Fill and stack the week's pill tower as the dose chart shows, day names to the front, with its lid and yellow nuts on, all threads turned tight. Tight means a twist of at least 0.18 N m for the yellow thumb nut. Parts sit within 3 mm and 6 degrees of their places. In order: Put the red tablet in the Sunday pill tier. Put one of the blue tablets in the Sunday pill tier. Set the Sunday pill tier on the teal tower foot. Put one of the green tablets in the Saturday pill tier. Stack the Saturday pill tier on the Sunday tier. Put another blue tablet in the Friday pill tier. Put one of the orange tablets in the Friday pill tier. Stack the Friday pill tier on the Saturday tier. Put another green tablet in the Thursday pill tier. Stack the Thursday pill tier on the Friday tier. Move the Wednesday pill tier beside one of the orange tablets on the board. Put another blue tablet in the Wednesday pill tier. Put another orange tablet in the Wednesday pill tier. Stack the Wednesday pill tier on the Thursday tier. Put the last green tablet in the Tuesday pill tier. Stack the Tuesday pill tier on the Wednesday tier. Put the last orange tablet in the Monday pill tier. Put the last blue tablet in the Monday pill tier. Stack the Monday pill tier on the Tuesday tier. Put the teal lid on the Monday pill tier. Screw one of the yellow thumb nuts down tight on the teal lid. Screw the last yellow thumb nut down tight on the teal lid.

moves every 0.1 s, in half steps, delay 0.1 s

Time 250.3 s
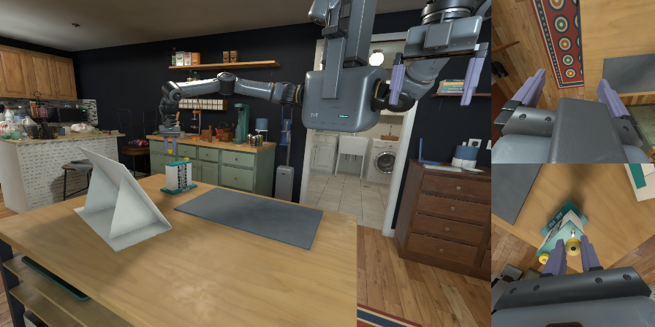C514 R406561528500600500408500460028e470473560 L583499361500600500427500568094e640430409

R498534499
R498530499
R500518500
R500508500
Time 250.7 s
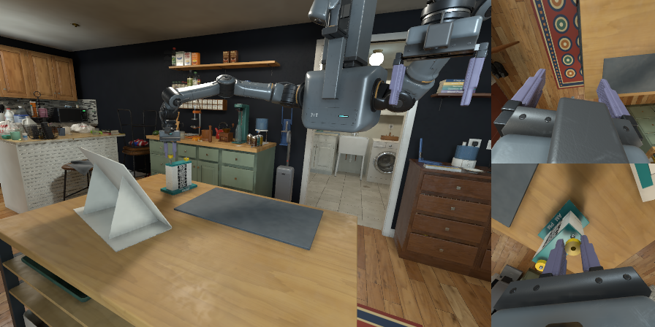C514 R406568528500600500408500460028e470476559 L583499361500600500427500568094e640430409

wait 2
R500500500
R502502501
hold
R500504500
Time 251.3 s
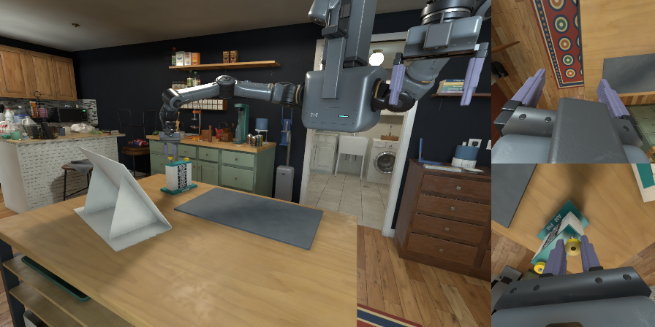C514 R406569528500600500408500460028e470476559 L583499361500600500427500568094e640430409

R500504500
R500504500
R500504500
R500508500
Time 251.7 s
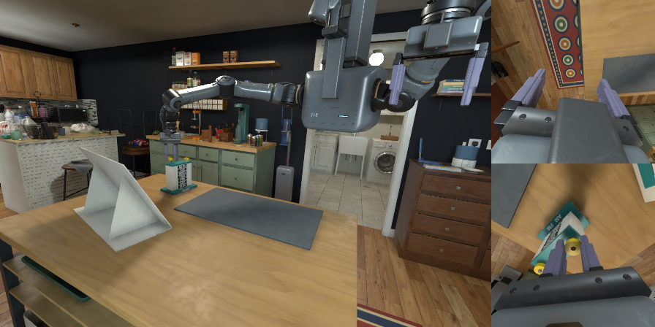C514 R406569528500600500408500460028e470477559 L583499361500600500427500568094e640430409

R500510500
R500510500
R501510498
R501510498
